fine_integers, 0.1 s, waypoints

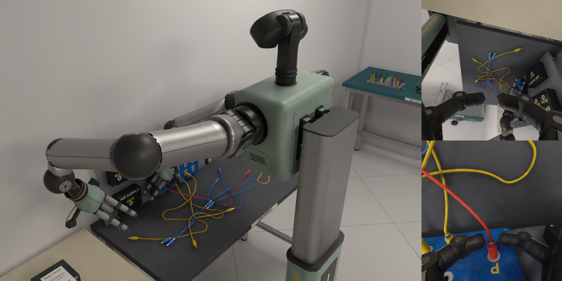R 582 76 81, 25 3 -97, 4 100 4, 16, tips 0 -17 129, 23 97 134, 0 16 131, -23 99 132. L 348 497 332, 8 -55 -83, 99 15 -1, 16, tips 0 18 129, 23 -101 130, 0 -16 131, -23 -103 129. Base. Camera -527 971 1077, 60 -65 -47, -74 -67 -2
58154,7647,8148,603,28929,522,1550,0,-1723,12891,2303,9710,13405,0,1597,13061,-2303,9886,13246,34776,49750,33239,17212,20098,-5350,1585,0,1770,12876,2303,-10130,13041,0,-1585,13060,-2303,-10260,12895,0,0,0

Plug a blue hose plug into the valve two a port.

57864,7613,8615,613,28923,521,1640,0,-1769,12933,2303,10299,12947,0,1765,13107,-2303,10250,12919,34806,49794,33198,17211,20099,-5356,1563,0,1785,12878,2303,-10330,12908,0,-1556,13057,-2303,-10248,12890,-9,11,1
